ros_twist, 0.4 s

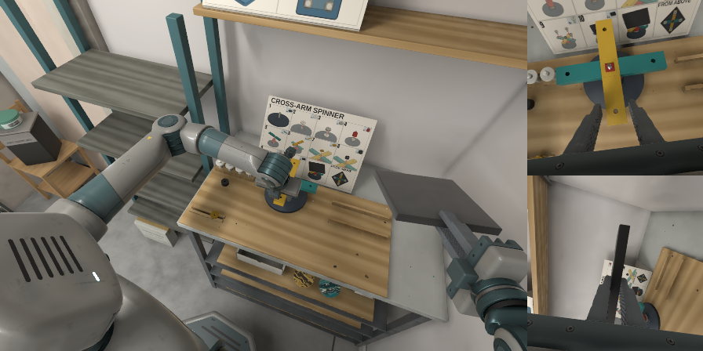R 527 -441 393, 89 28 -37, -35 -11 -93, 16. L 603 -51 124, 37 5 -93, 14 -99 0, 50. Camera 119 -234 851, 56 29 -77, 48 -88 2

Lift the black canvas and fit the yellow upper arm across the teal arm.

right_twist: {linear: {x: 0.071, y: 0.073, z: -0.191}, angular: {x: 0.03, y: -0.12, z: -0.11}}
right_gripper: {position: 0.000}
left_twist: {linear: {x: -0.024, y: 0.107, z: 0.110}, angular: {x: -0.11, y: -0.19, z: -0.49}}
left_gripper: {position: 0.050}
